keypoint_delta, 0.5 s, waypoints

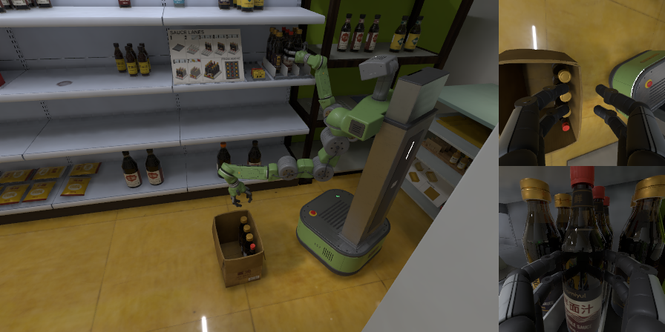R 269 450 1817, -61 -2 79, 79 -2 61, 57, tips 19 -35 146, 18 39 146, -18 38 146, -18 -35 146. L -3 1087 1107, 35 93 10, 89 -36 26, 39, tips 19 28 146, 18 -27 147, -18 -27 146, -18 28 146. Base. Camera 1489, 2 60 80, 100 -3 0

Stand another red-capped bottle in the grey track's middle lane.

R500501500488501491512501509t500490500i500509500m500509500r500490500 L500500500496501499504498501t500500500i500500500m500500500r500500500 B500500500
